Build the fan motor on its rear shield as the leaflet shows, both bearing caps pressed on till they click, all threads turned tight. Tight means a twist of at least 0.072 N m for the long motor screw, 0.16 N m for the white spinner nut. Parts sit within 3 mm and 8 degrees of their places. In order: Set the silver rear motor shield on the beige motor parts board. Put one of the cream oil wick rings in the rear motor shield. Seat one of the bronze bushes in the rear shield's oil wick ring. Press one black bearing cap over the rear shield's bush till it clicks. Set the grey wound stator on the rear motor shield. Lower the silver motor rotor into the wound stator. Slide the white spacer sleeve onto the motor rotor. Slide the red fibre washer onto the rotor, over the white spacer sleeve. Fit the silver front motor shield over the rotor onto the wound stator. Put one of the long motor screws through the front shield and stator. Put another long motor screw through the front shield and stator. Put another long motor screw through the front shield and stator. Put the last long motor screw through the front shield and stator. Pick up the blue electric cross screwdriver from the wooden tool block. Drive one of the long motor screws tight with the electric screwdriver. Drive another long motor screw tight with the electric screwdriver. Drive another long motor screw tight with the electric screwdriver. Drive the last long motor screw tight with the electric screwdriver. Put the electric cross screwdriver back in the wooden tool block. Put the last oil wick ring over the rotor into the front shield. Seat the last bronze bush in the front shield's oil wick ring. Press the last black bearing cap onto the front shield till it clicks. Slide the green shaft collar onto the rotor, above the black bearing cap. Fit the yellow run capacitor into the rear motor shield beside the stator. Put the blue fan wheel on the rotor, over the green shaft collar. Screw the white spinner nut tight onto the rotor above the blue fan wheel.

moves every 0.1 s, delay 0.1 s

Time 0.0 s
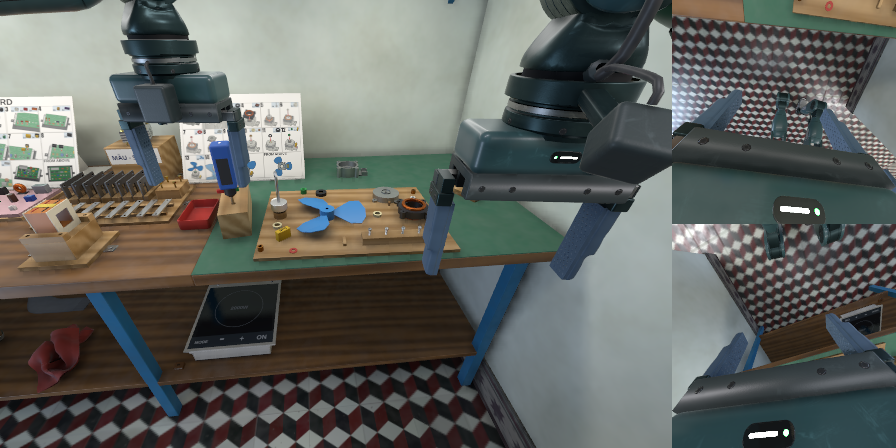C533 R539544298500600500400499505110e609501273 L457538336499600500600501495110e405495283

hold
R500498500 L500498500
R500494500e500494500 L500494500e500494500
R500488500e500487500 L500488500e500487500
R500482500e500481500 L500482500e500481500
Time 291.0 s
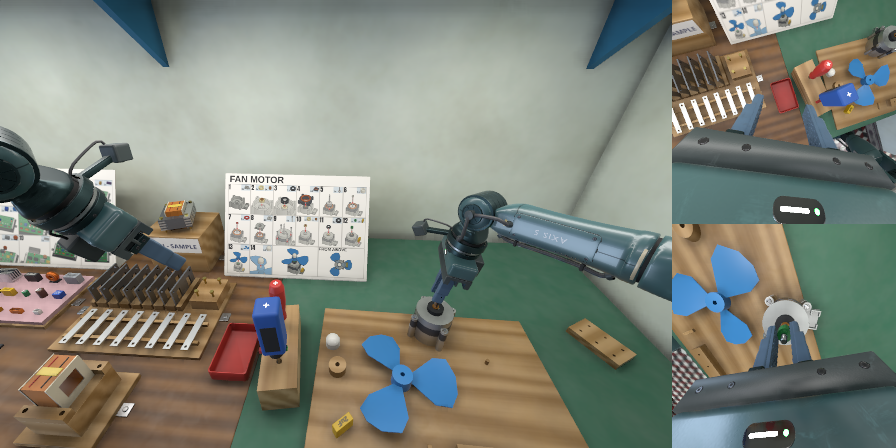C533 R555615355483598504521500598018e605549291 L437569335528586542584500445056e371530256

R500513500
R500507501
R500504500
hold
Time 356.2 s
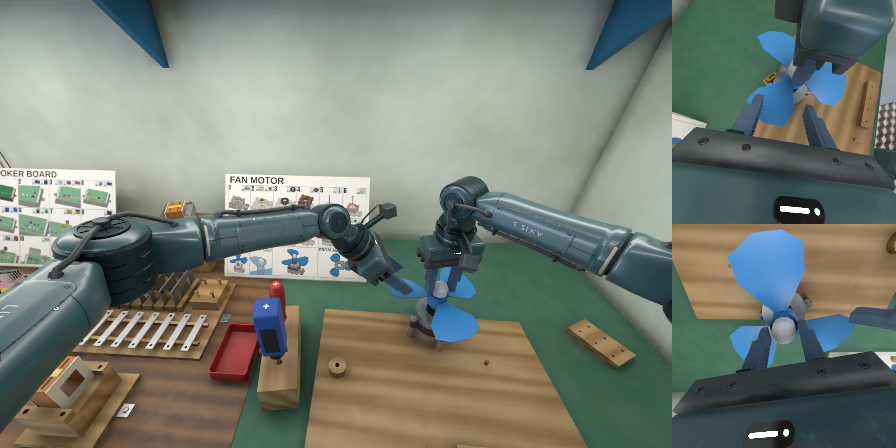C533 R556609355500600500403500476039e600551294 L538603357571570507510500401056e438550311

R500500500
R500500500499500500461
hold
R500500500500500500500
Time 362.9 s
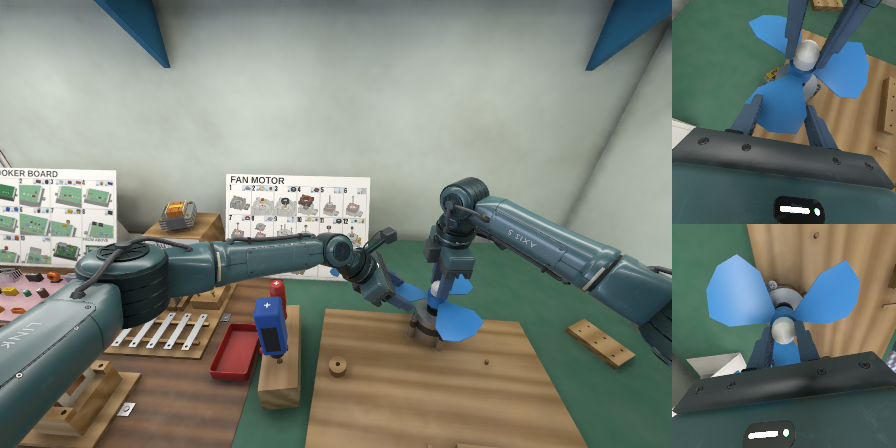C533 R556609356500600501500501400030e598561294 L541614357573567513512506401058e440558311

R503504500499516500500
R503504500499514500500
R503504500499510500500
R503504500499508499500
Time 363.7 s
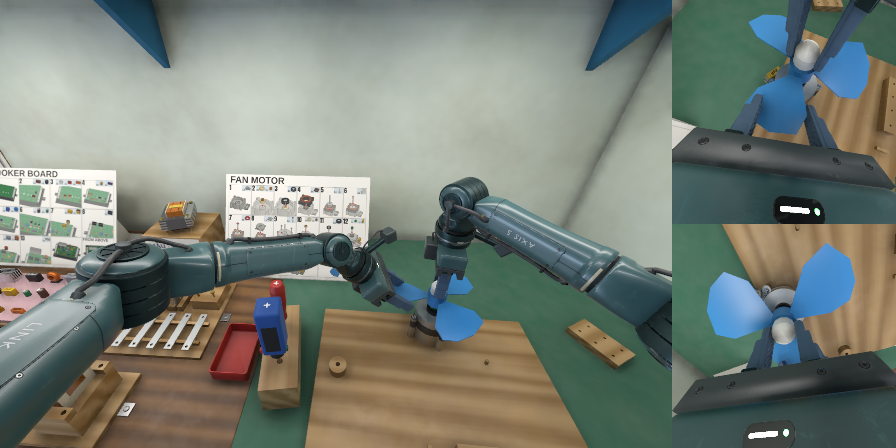C533 R556609356500600501472501404030e598561294 L541614357573567513512506401058e440558311

R503504500499517499500
R503504500498519499500
R503504500498519500500
R501502502500495500500 L501502502500500500500
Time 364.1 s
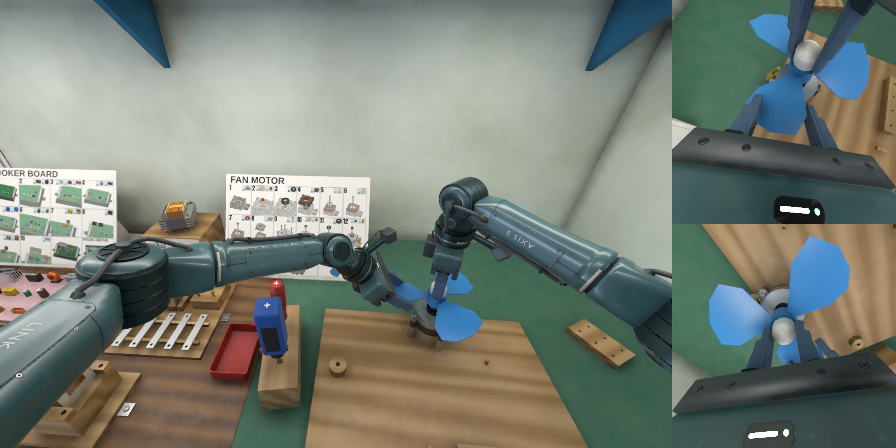C533 R556609356500600501452501412030e598562294 L541614357573567513512506401058e440558311

hold
hold
hold
hold
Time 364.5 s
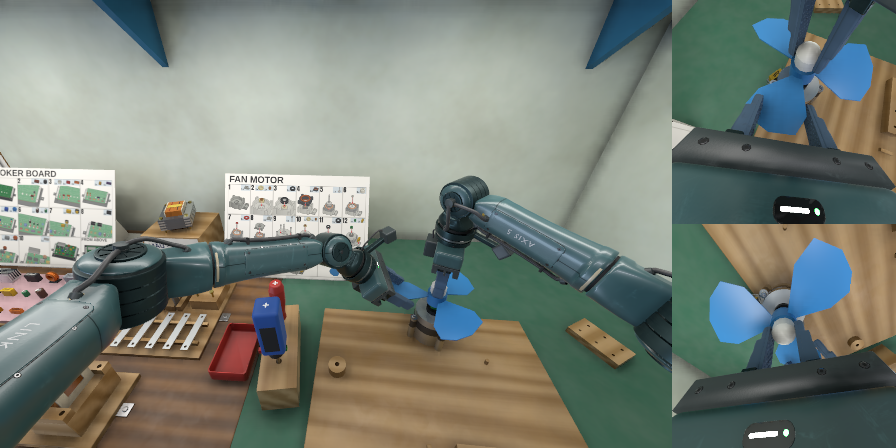C533 R556609355499600500459500409029e597561293 L541614358573567514512507401056e440558310

L499496497494500502500
L497488495490500502500
L492479494492500503500
R499502501501500499517 L484474495497500503500
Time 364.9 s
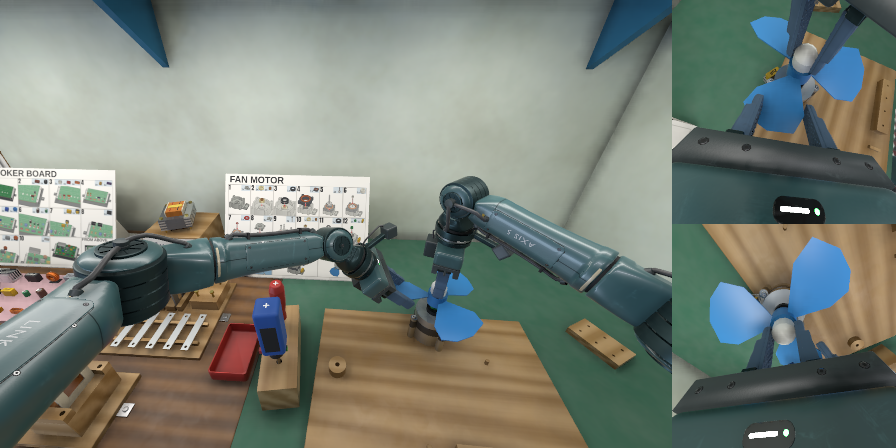C533 R556609355500600500459500409029e597561293 L540612356572569509512500401056e440557311

L471471495e469474499
L459471495500500501500
L455470495
R500498500 L456471495
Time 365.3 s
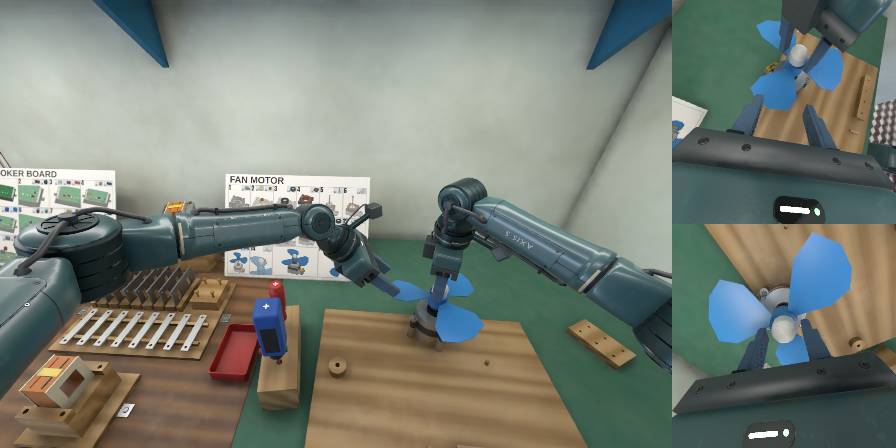C533 R556610355500600501459501409046e597562293 L529600354570571507512498401056e428547310

R500491500 L466478496
R500482500500500500514 L477485497
R501473497 L488493498
R501467493 L496498500
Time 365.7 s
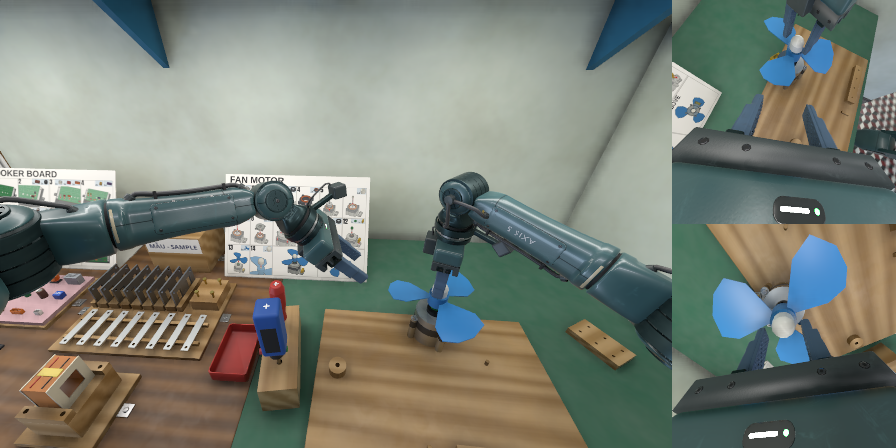C533 R556605355500600501459501409050e598560294 L514590352570571507512498401056e414543306

R500461486 L500500500
R500460480e514477496
R501458475e519466493 Le501497501
R501460474
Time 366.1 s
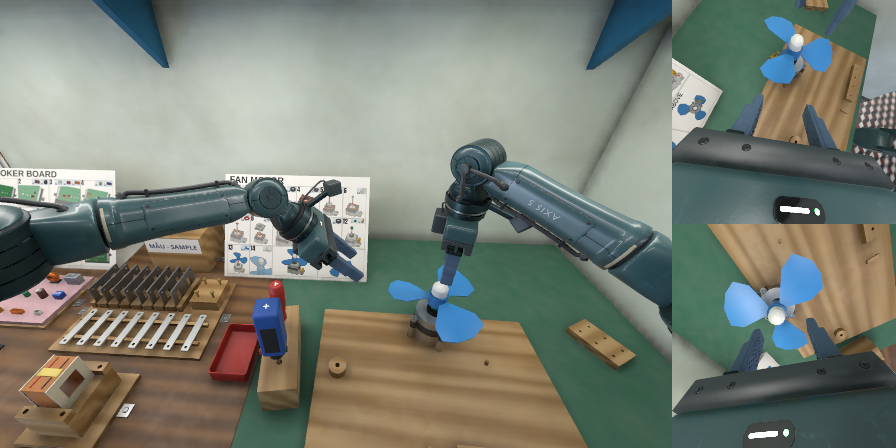C533 R556589350500600501459501409060e602552293 L513589352570571507512498401056e413543305

R501468479e513469492 Le499498500
R500478486e510471493 L500501500e500500501
R500489493e505483496
Re501495499
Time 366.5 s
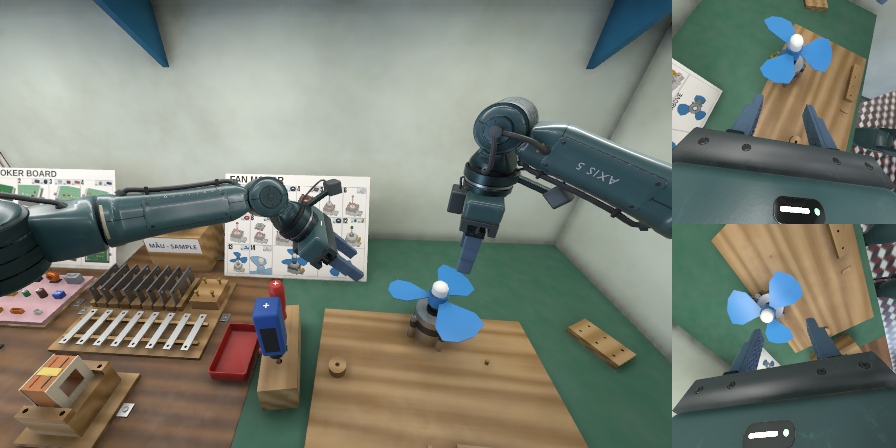C533 R556574340501600501459501409060e608538289 L513589352570571507512498401056e413542305

hold
hold
hold
hold
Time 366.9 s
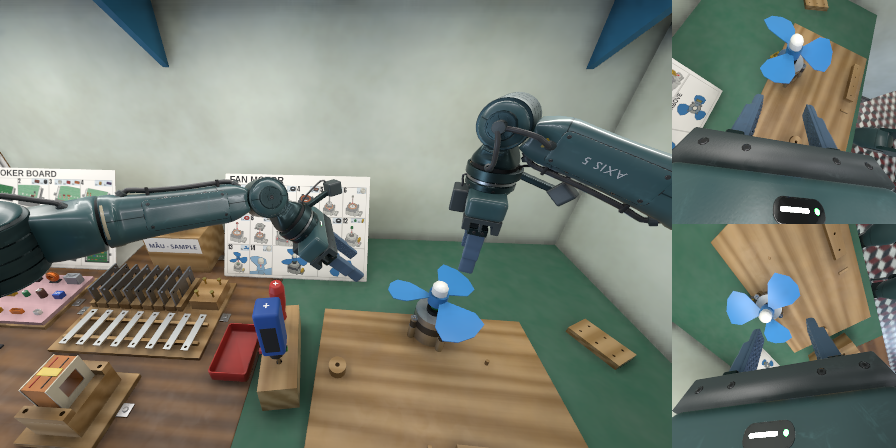C533 R556574340500600501459501409060e608538289 L513589352570571507512498401056e413542305

hold
hold
hold
hold
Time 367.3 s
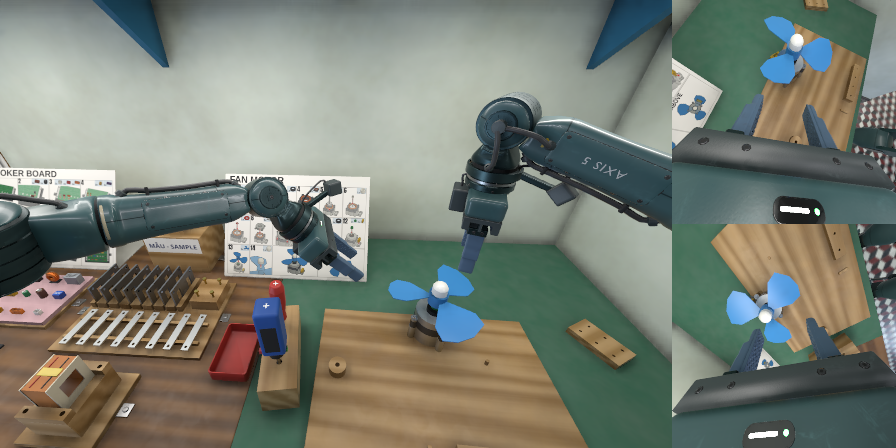C533 R556574340500600501459501409060e608538289 L513589352570571507512498401056e413542305

hold
hold
hold
hold
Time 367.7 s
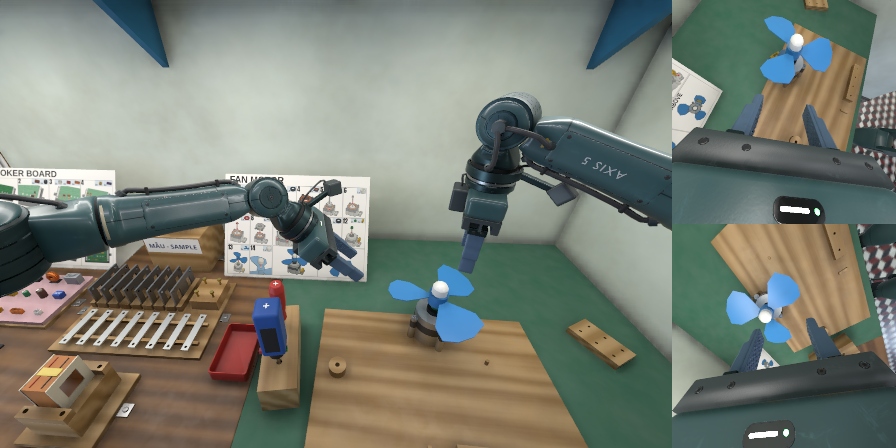C533 R556574340500600501459501409060e608538289 L513589352570571507512498401056e413542305

done
